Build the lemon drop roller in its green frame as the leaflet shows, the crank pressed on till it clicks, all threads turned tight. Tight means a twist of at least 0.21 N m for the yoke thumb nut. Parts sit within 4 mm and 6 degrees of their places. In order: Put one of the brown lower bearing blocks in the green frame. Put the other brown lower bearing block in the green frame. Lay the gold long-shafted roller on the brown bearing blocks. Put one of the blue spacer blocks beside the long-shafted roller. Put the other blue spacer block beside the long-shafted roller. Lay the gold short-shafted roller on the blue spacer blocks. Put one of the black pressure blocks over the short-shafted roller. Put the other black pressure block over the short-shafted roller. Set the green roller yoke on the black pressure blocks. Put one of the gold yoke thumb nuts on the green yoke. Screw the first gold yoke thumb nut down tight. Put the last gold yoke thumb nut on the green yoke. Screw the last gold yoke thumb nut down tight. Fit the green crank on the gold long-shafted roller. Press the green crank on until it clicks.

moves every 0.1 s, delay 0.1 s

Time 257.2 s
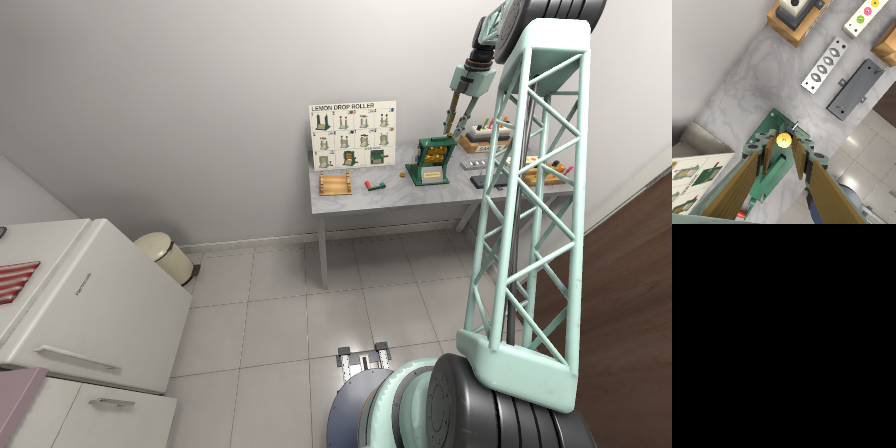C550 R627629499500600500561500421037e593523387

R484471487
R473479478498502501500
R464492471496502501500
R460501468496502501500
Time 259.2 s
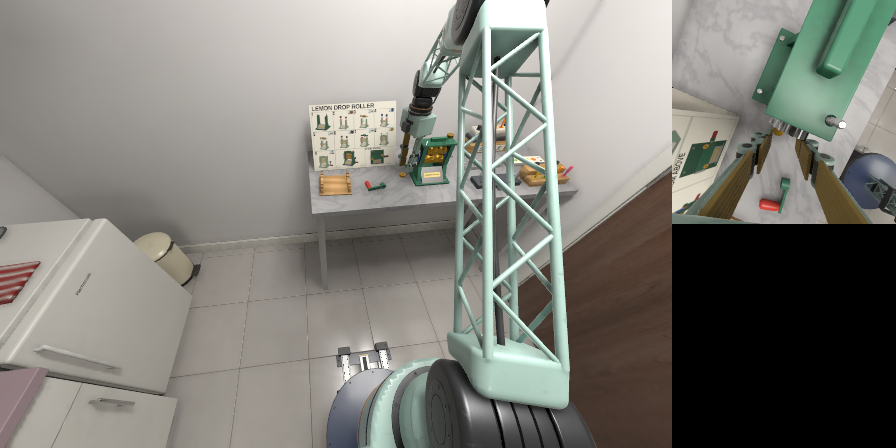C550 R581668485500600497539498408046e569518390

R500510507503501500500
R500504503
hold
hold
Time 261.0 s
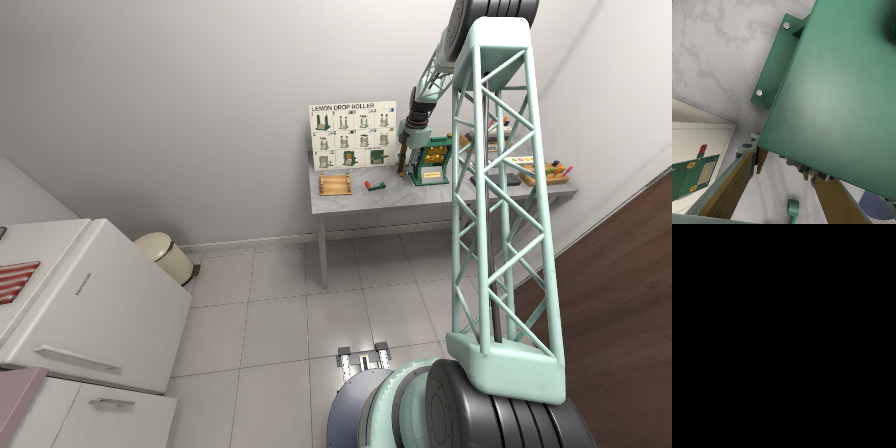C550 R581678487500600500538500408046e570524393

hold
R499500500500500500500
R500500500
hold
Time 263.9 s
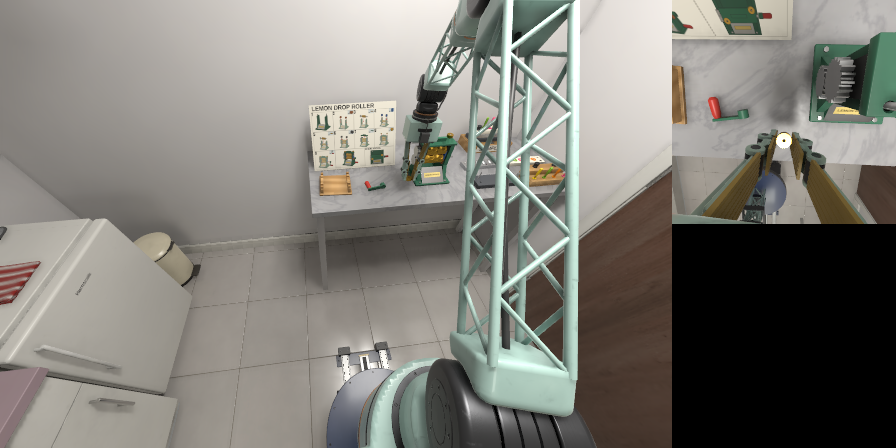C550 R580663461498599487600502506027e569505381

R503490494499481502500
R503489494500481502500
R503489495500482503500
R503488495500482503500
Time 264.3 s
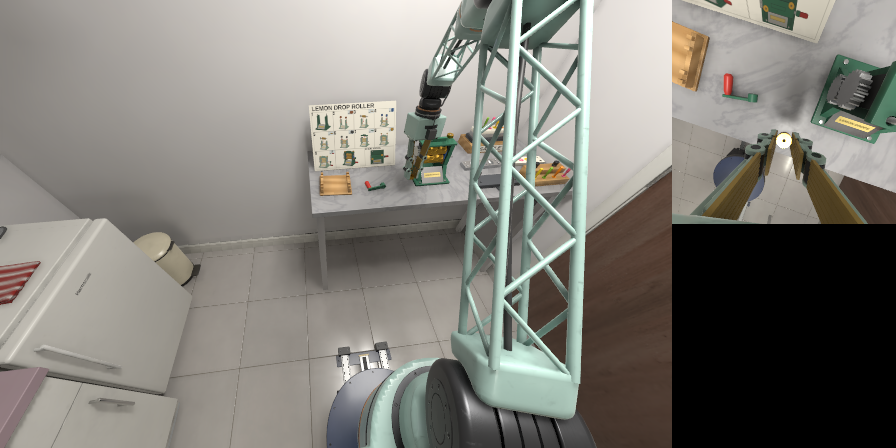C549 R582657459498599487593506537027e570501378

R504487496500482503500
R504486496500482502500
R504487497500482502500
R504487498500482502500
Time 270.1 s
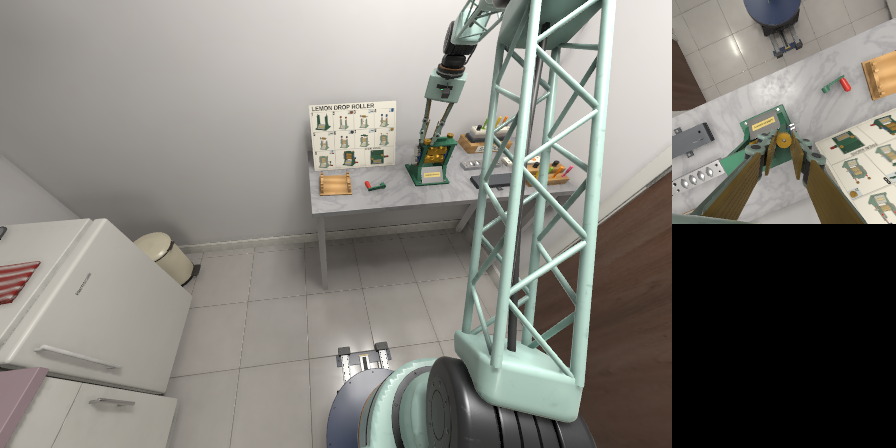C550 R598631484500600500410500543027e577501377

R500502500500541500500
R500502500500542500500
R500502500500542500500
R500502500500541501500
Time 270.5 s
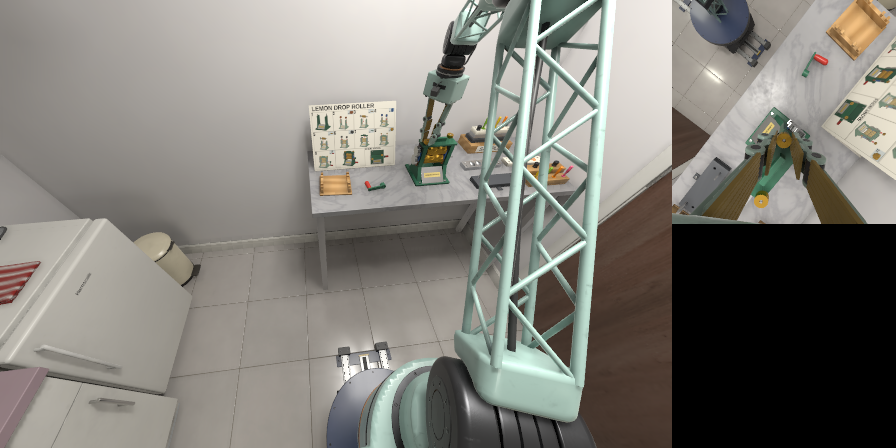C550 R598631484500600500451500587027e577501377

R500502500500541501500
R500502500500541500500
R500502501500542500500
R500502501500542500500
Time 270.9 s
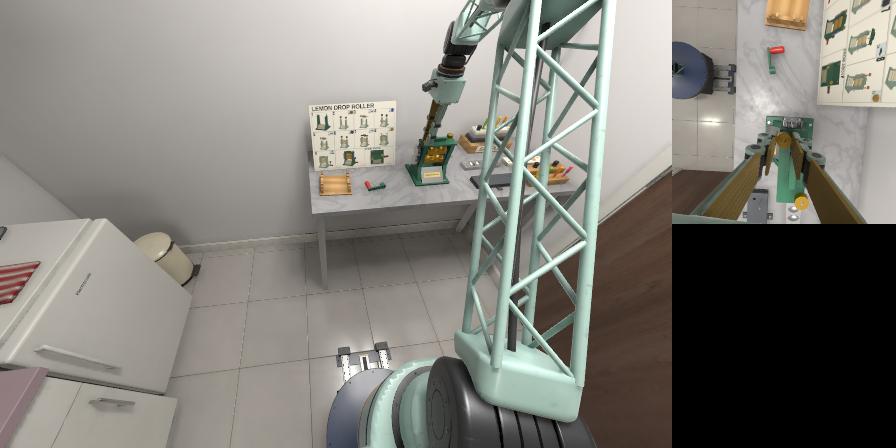C550 R598631484500600500510500599027e577501377

R500502501500542500500
R500502501500542500500
R500502500500542500500
R500502500501542501500
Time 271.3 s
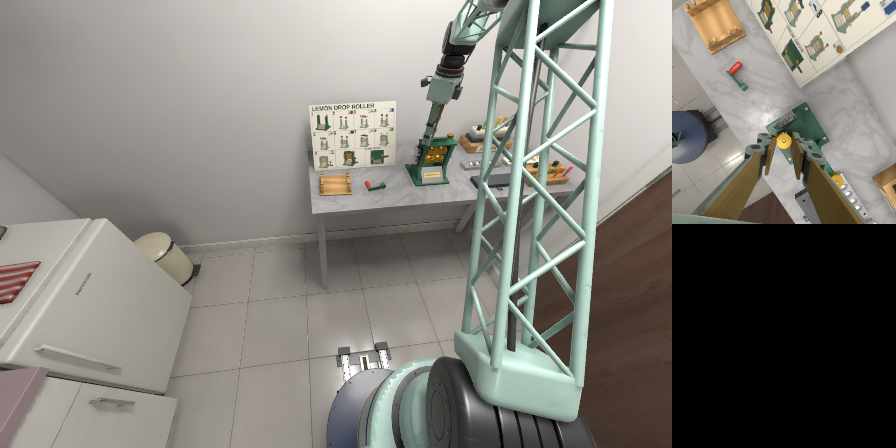C550 R597632485500600500567500574027e576501378

R500502500500542500500
R501502500500541500500
R500502500500541500500
R500502500500542500500
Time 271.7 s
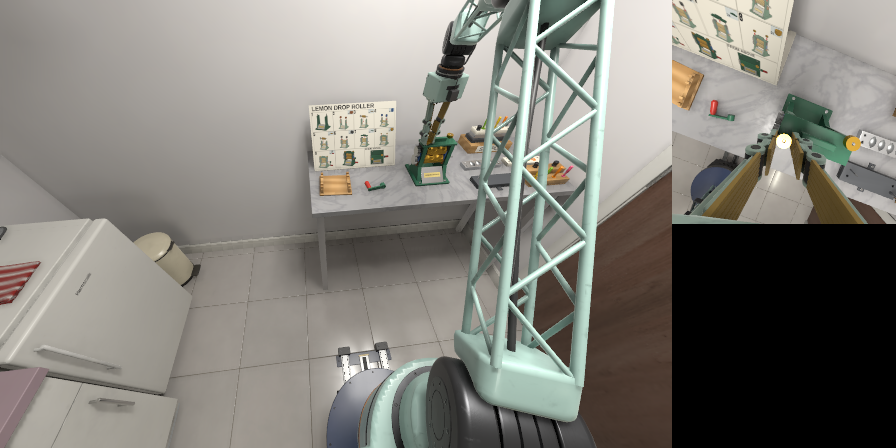C550 R598632485500600501598499522027e577501377

R500502500500542500500
R500502499500543501500
R500502499500542501500
R500502499499541500500
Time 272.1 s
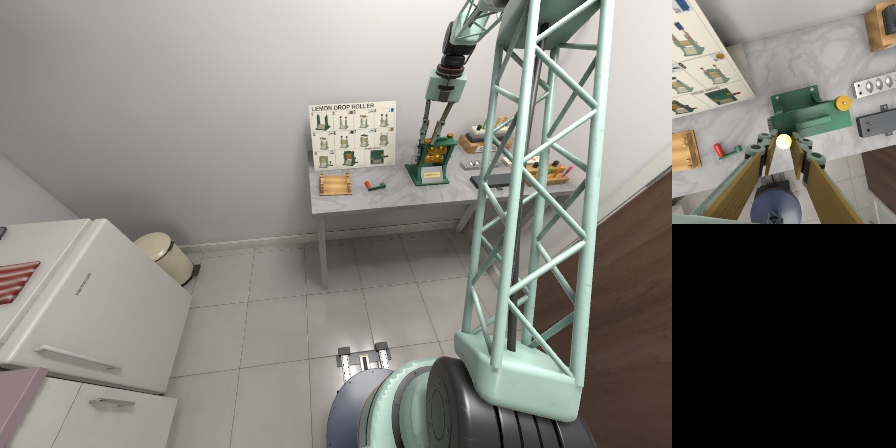C549 R598632485500600501592500460027e577501377

R500502499499541500500
R500502499500542500500
R499502500500542500500
R499502500500541501500
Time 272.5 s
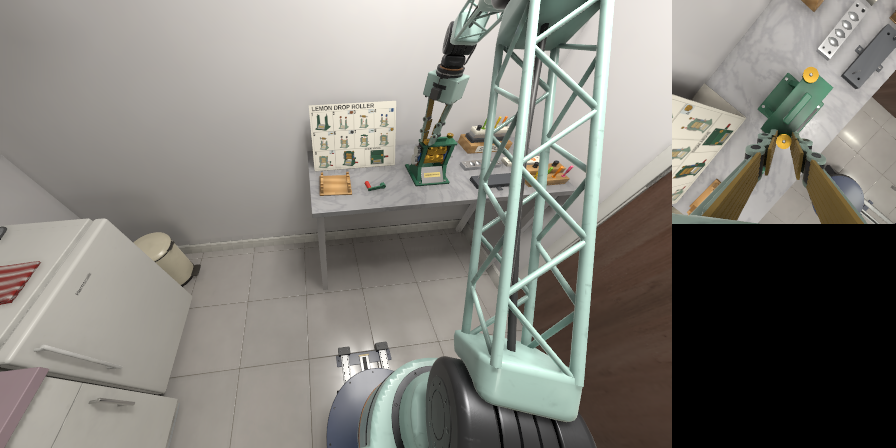C550 R598632485500600500558500419027e577502378

R499502500500541501500
R499502500500542500500
R499502500500542500500
R499502500500542500500
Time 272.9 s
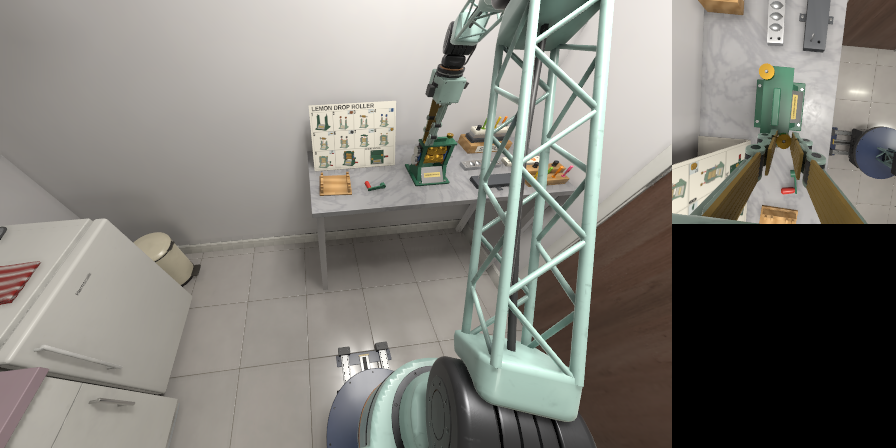C550 R598632485501600500492500400027e577502378

R499502500500542501500
R499502501500541501500
R500502500501542501500
R500502500501542500500
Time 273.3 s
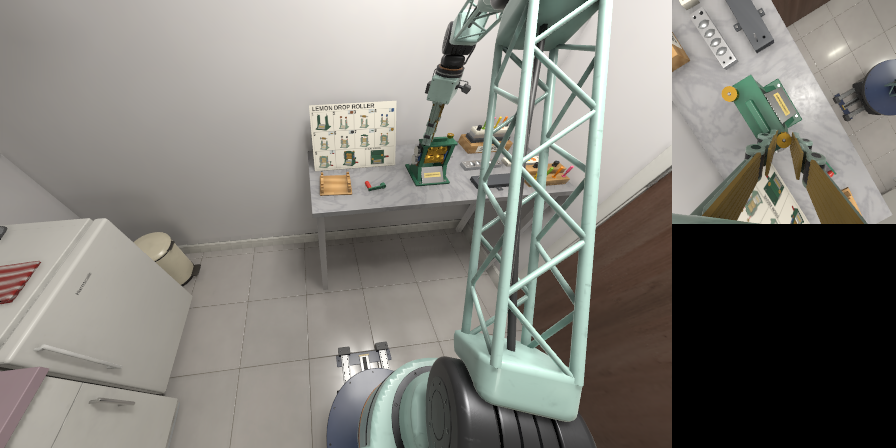C550 R597632485500600500436500423026e577502378

R500502500500539500500
R500501500499524500500
R500501500500509500500
hold
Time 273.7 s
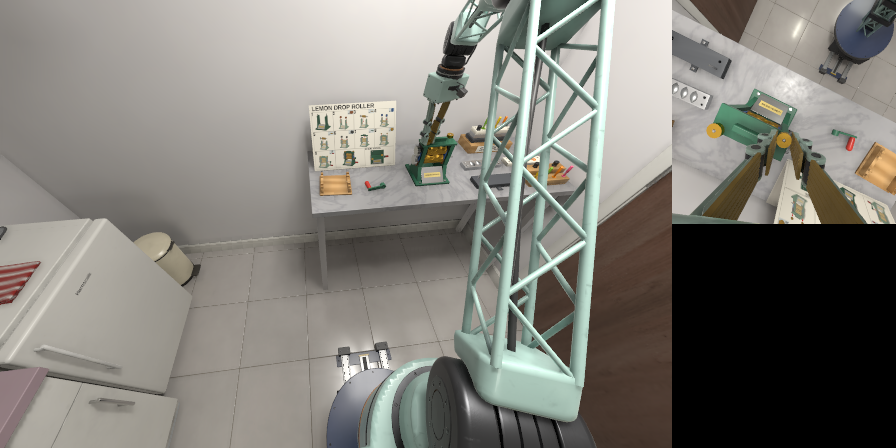C550 R597632485500600500409500459026e577501377

hold
R500502500500500500510
R500502500500500500507
hold
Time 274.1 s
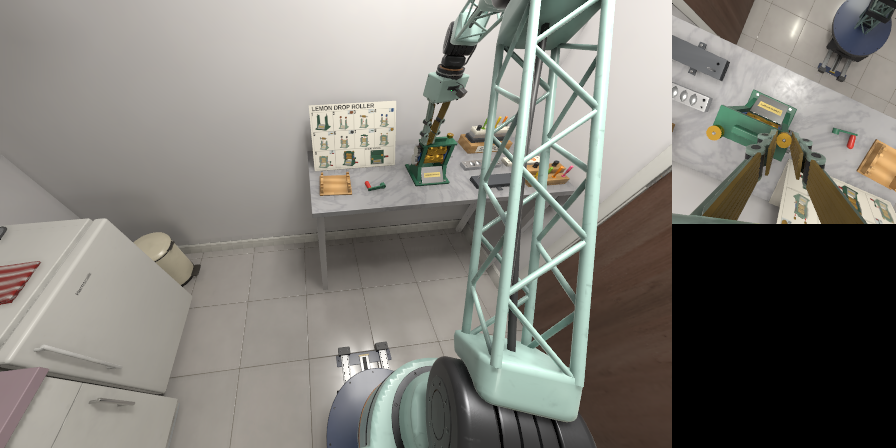C549 R597632485500600500409500459031e577502378

hold
R500498500
R500493500
R500488500500497500500
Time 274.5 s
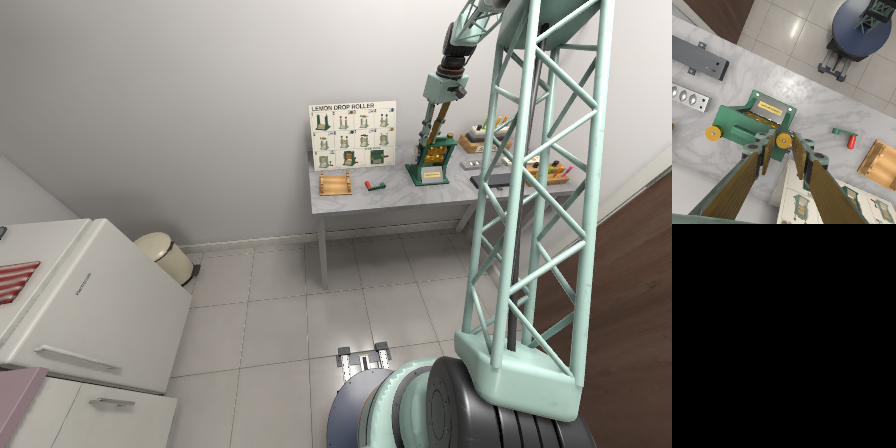C550 R597632484500600500409500459034e577502377

R500490500500483500500
R500496500499467500500
R500500500499460500500
R500500500500459500500
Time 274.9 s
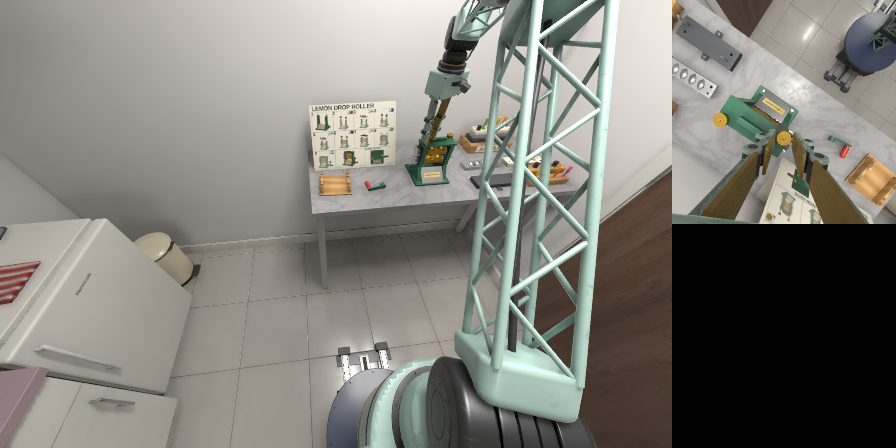C550 R597628484500600500427500432034e577501377

R500500500500459500500
R500500500500459500500
R500500500500459500500
R500499500500459500500
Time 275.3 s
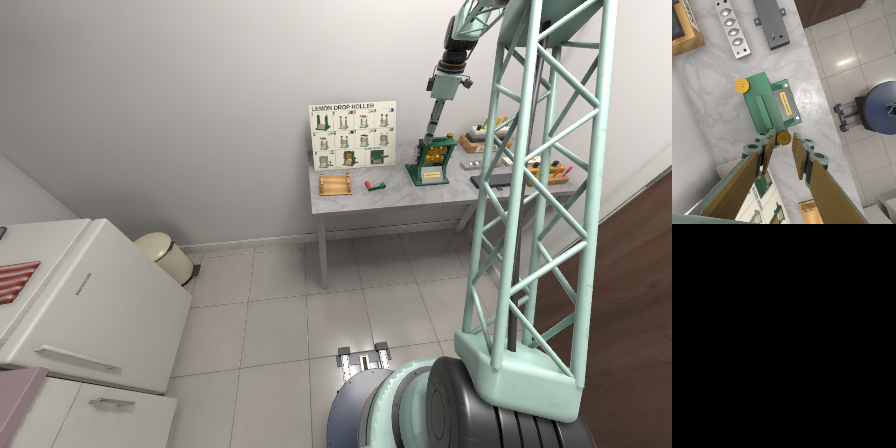C550 R597629484500600500481500402034e577501377

R500500500500459500500
R500501500500459500500
R500500500500460500500
R500500500500460500500
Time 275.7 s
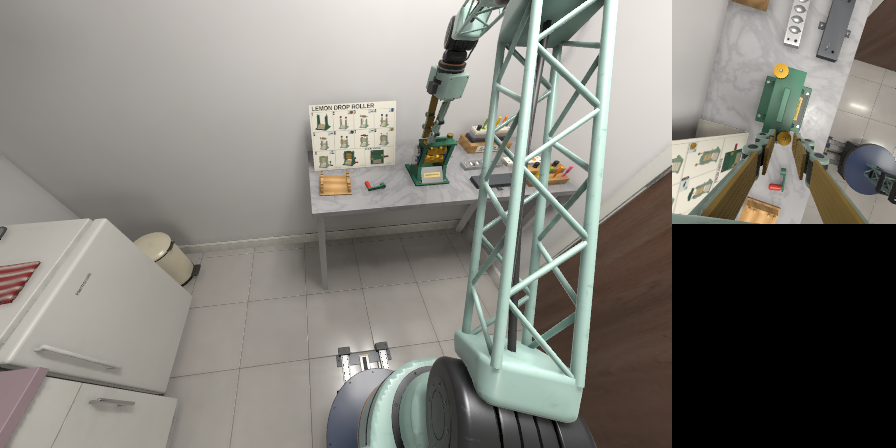C550 R597629485500600500535500406034e576500377

R500500500500459500500
R500500500500459500500
R500500500500460500500
R500500500500459500500
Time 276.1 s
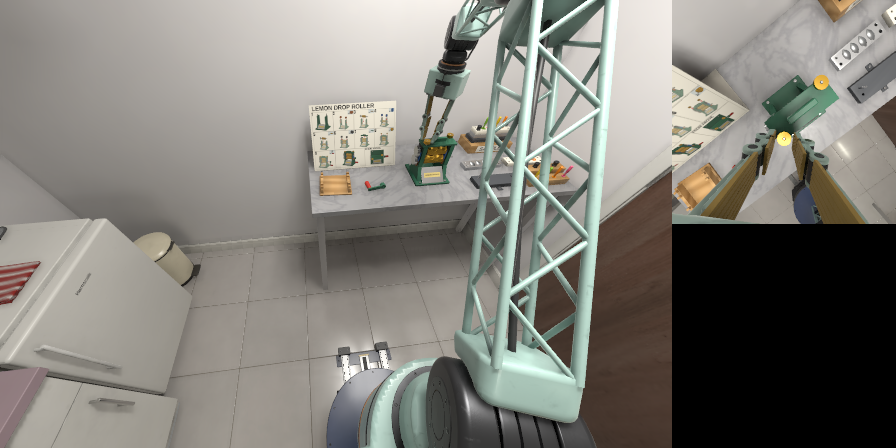C550 R597628485500600500587500450034e577500377

R500500500500459500500
R500500500500459500500
R500500500500459500500
R500500500500460500500
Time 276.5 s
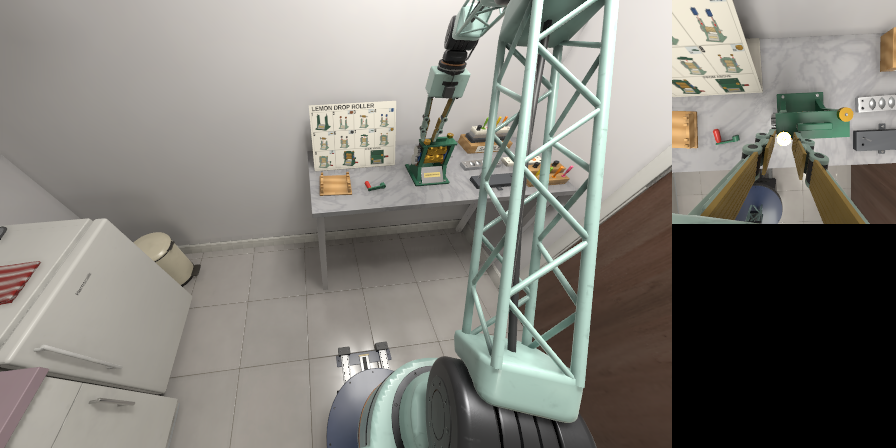C550 R597628485500600500599500511034e577500377

R500500500500460500500
R500500500500459500500
R500500500500459500500
R500500500500459500500
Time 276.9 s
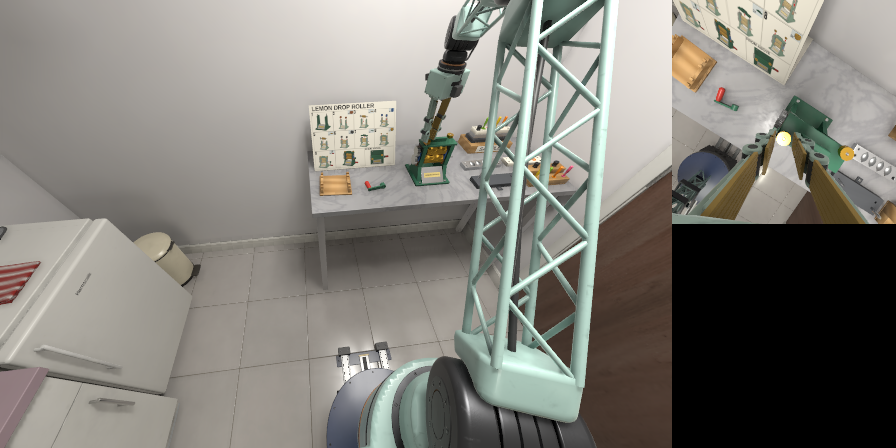C550 R597628485500600500575500566034e577501377

R500500500500459500500
R500500500500459500500
R500500500500459500500
R500500500500460500500
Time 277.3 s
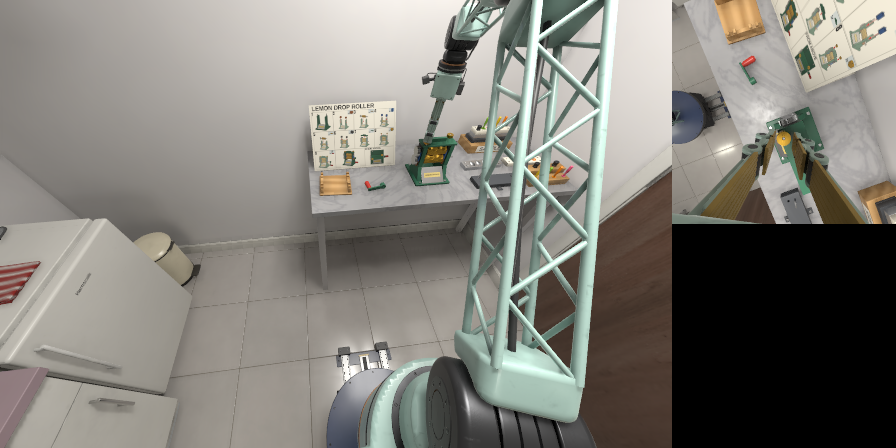C550 R597628485500600500522500598034e577501377

R500500500500460500500
R500500500501459500500
R500500500501459500500
R500500500500459500500
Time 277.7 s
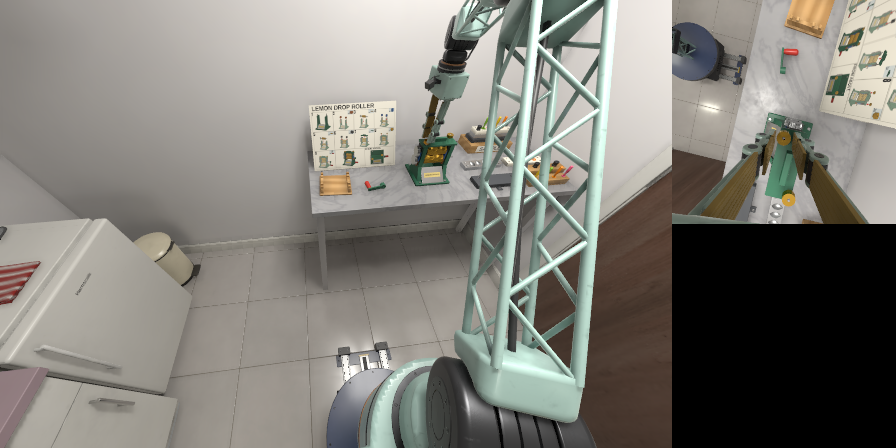C550 R597629485500600500461500592034e577500377

R500500500500459500500
R500501500500460500500
R500502499500462500500
R500507500500476500500
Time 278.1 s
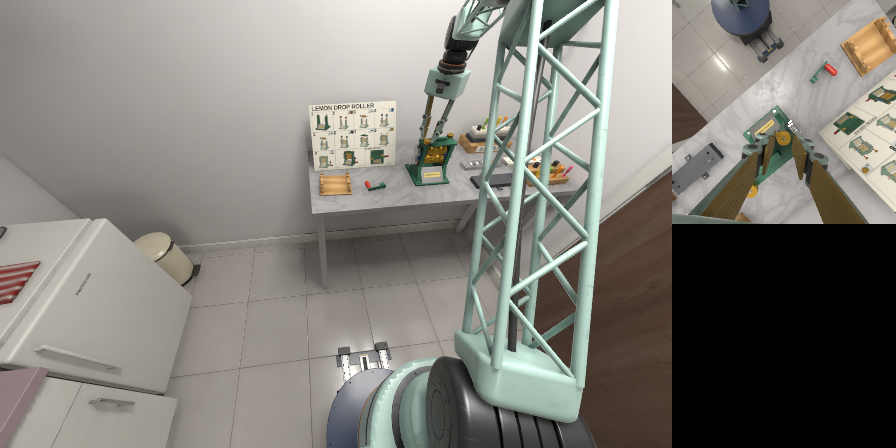C549 R598629485500600500415500553034e577501377

R500511500
R500508500
hold
hold
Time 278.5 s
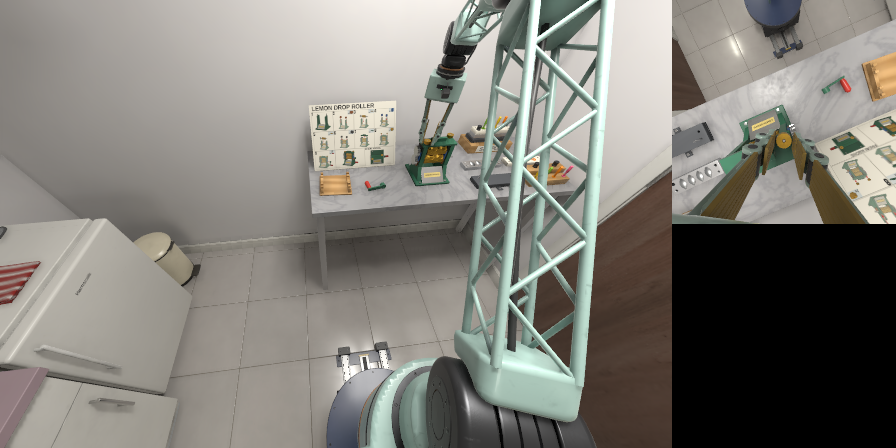C550 R597632484500600500408500540034e577502377

hold
hold
R500500500500500500479
hold
hold
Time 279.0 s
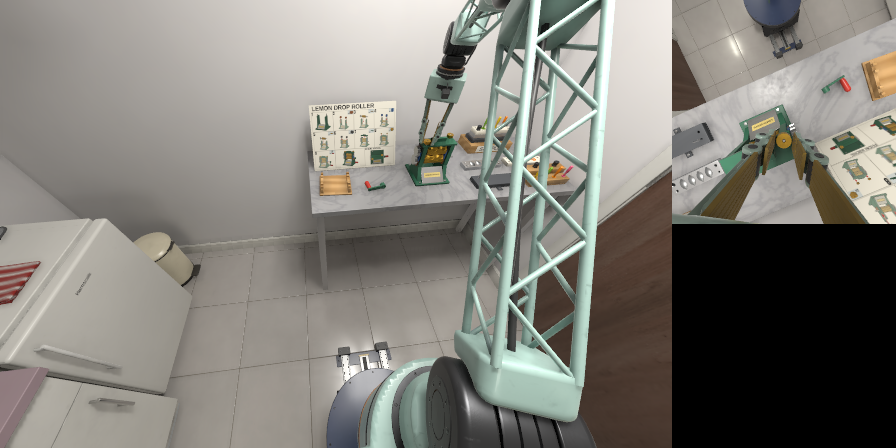C550 R597632484500600500409500541028e577502378

hold
hold
hold
R500500500500509500500
R500500500500526500500
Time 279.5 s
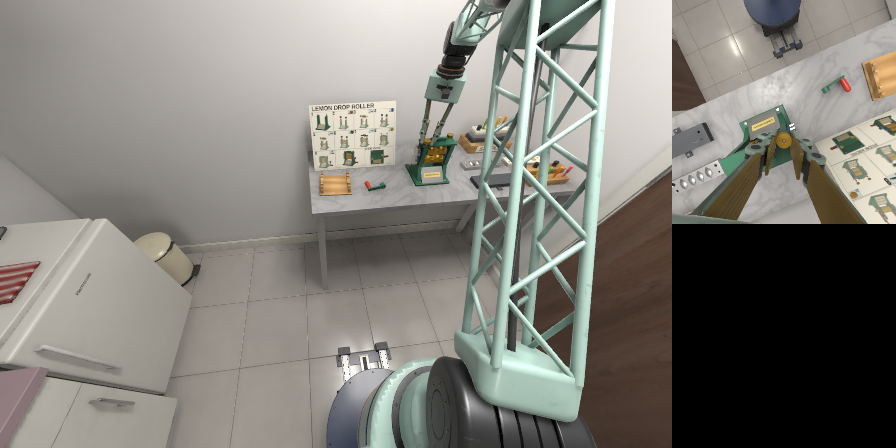C550 R597632484500600500411500545027e577502378

R500500500500537500500
R500500501500541500500
R500500501500541500500
R500500500500541500500
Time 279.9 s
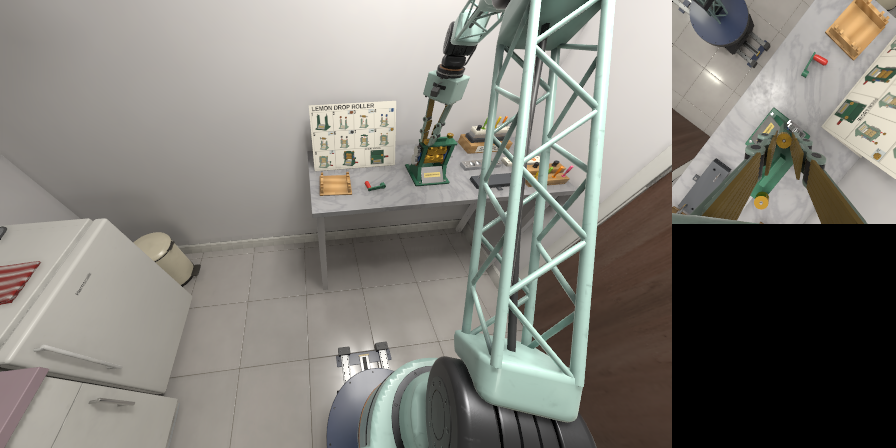C550 R597632484500600500452500587027e577502378

R500500500500541500500
R500500500500540500500
R500500500500540500500
R500500501500541500500
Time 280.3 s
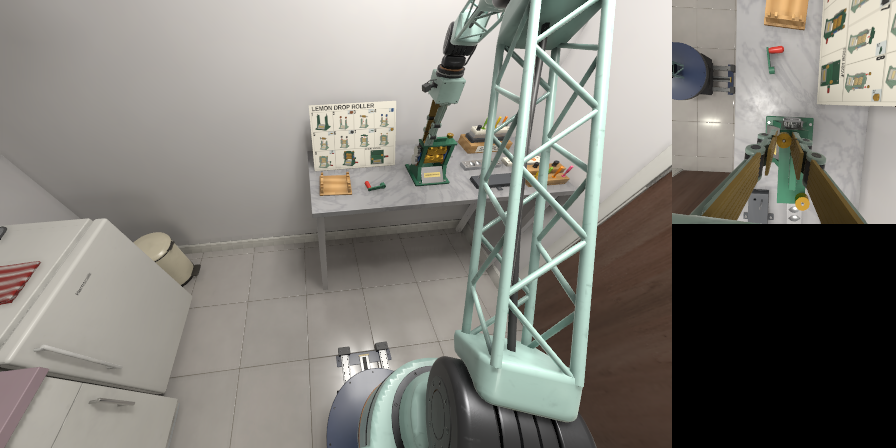C550 R597632484500600500511500599027e577501377

R500500501500541500500
R500500500500541500500
R500500500500541500500
R501500500500541500500
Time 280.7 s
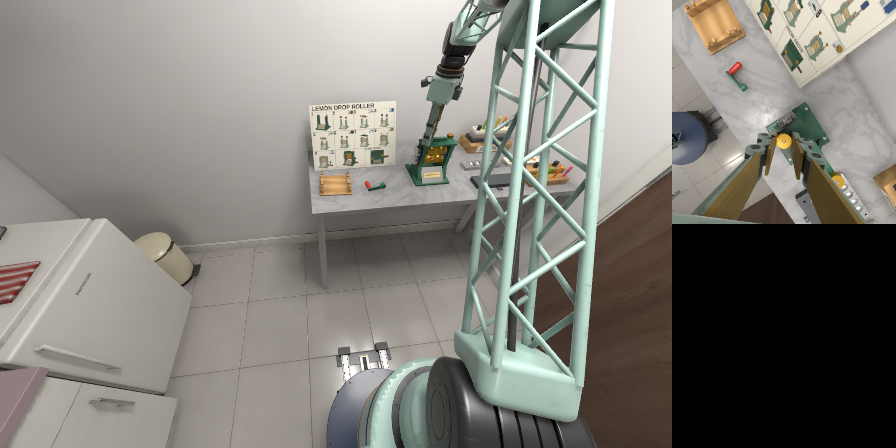C550 R597632484500600500567500574027e577501377

R501500500500541500500
R501500500500541500500
R500500500500541500500
R500500500500541500500
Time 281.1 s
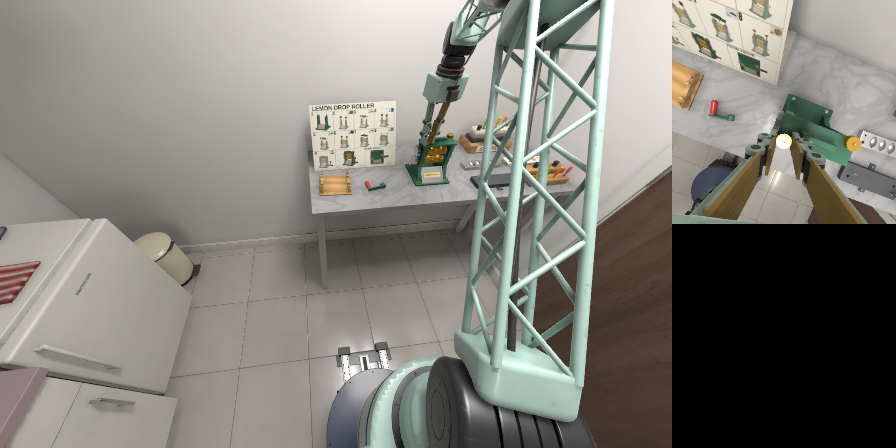C550 R597632485500600500598500521027e577502378

R500500499500541500500
R500500499500541500500
R500500499500542500500
R500500499500541500500
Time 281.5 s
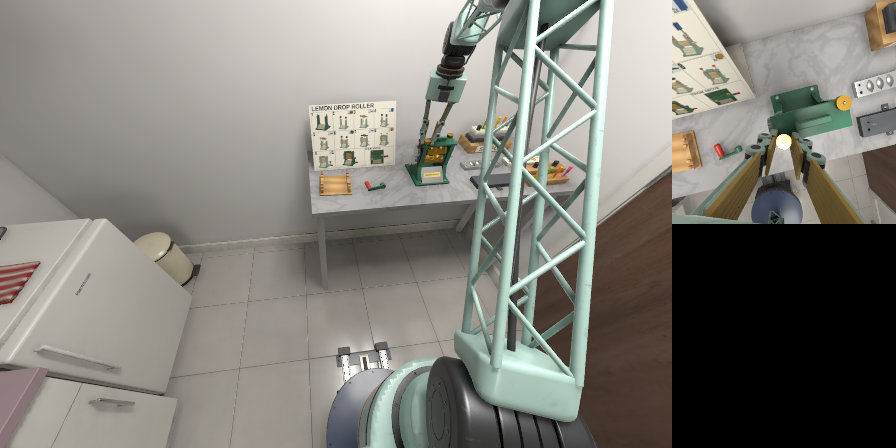C550 R598632485500600500592500460027e577502378

R500500499500541500500
R500500499500541500500
R499500499499541501500
R499500499500541501500
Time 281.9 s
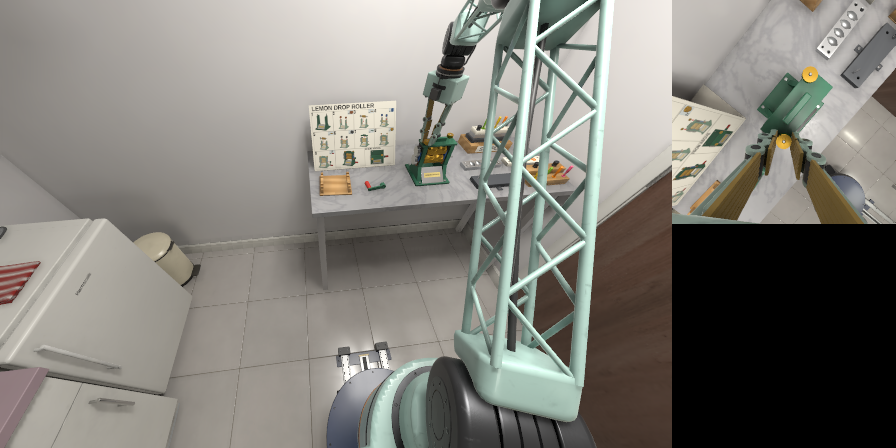C550 R598632485500600500551500414027e577502378

R499500499500540500500
R499500500500540500500
R499500500500541501500
R499500500500541501500
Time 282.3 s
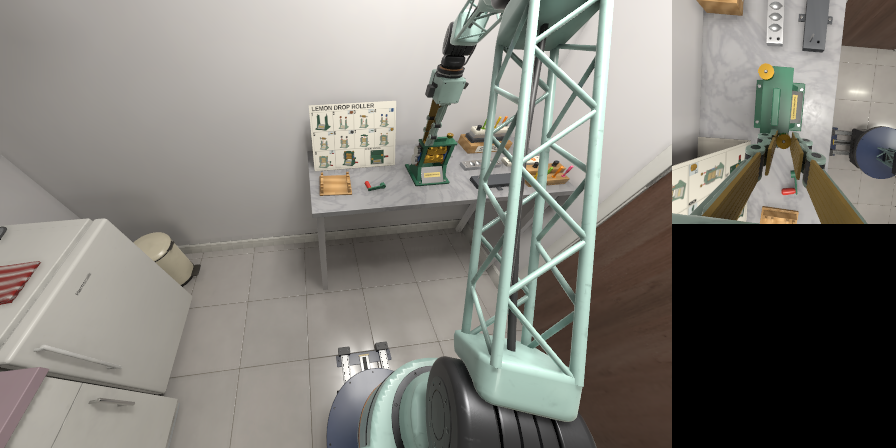C550 R598632484500600500491500400027e577502378

R499500500500541500500
R499500501500541500500
R499500501500541500500
R500500500501542501500
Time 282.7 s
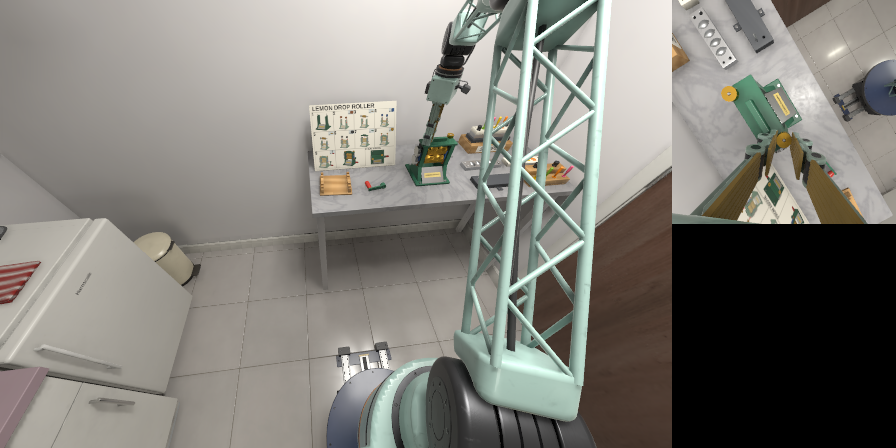C550 R598632484501600499441500419026e577502378

R500500500501541500500
R500500500500532500500
R500500500500515500500
hold
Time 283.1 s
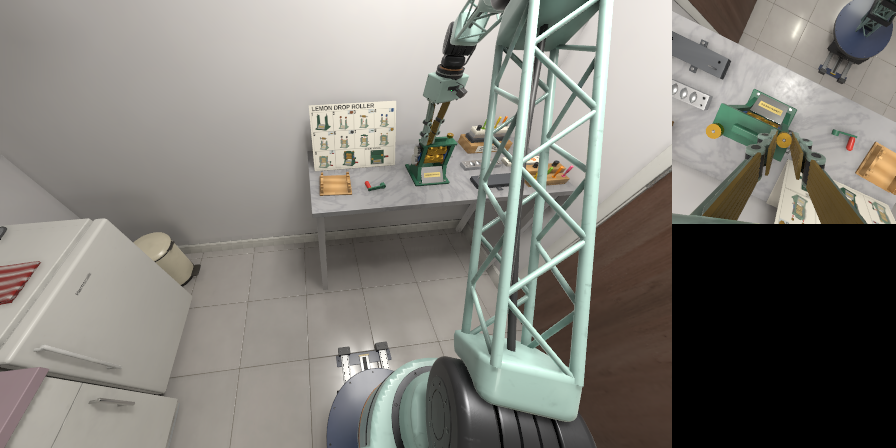C550 R597632485500600500409500460026e577502378

hold
R500500500500500500510
R500500500500500500507
hold
hold
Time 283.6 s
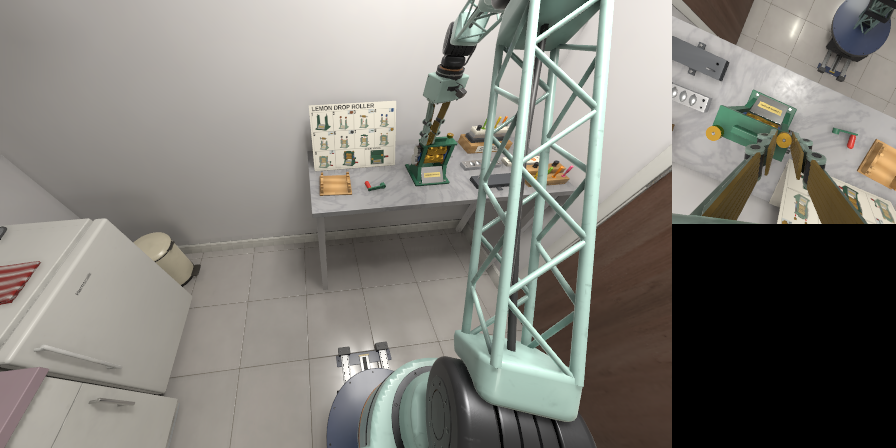C550 R597632485500600500408500460036e577502378

R501499500
R500494500
R500489500500497500500
R500490500500483500500
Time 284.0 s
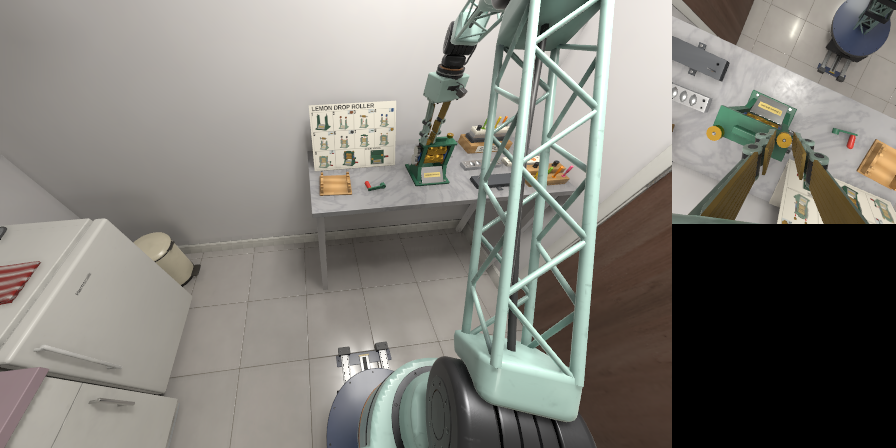C550 R597631484500600500409500460034e577501377

R500496500500467500500
R500500500500460500500
R500500499500459500500
R500499499500459500500
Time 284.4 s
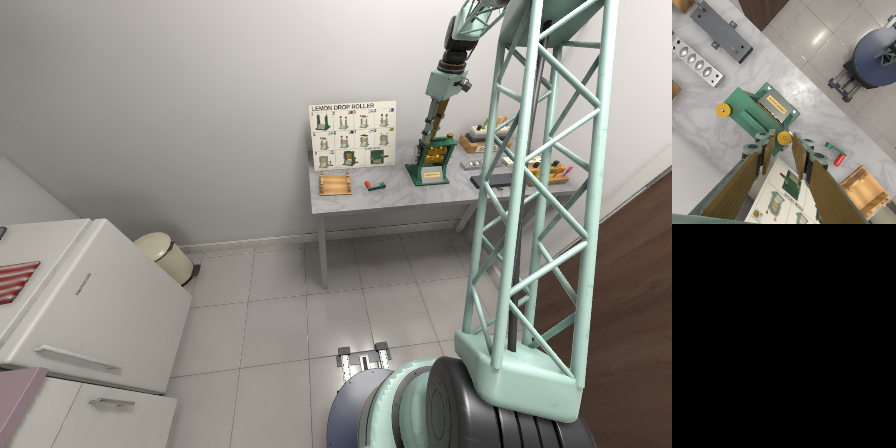C550 R598629485500600500432500426033e577501377

R500500500500459500500
R500500500500459500500
R500501500499460500500
R500500500500459500500
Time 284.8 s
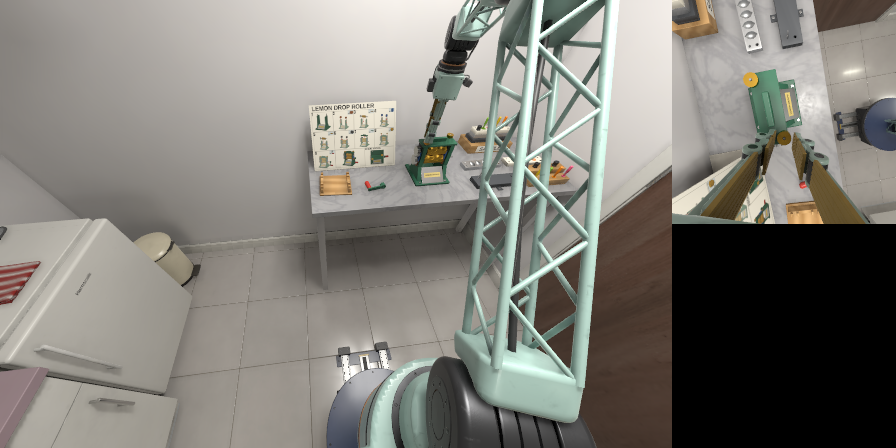C550 R598628484500600500496500400034e577501377

R500500501500459500500
R500499500500459500500
R500500500500459500500
R500500500500459500500
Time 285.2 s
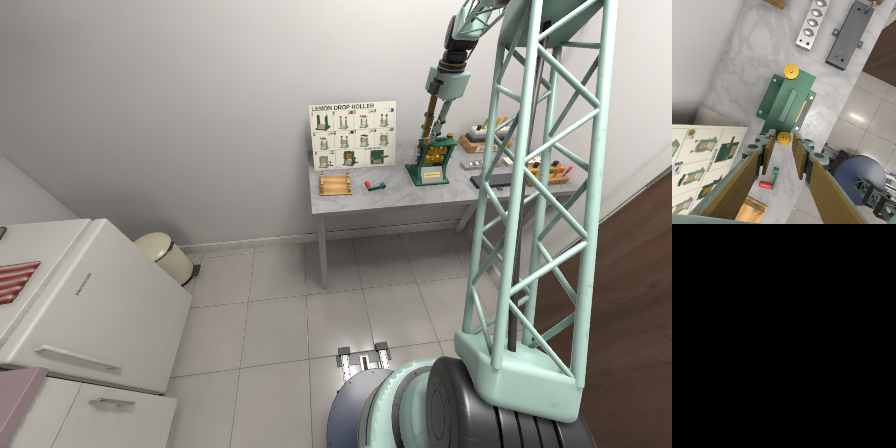C550 R598628485500600500555500417034e577501377

R500500500500460500500
R500500500500460500500
R500500500500459500500
R500500500500459500500
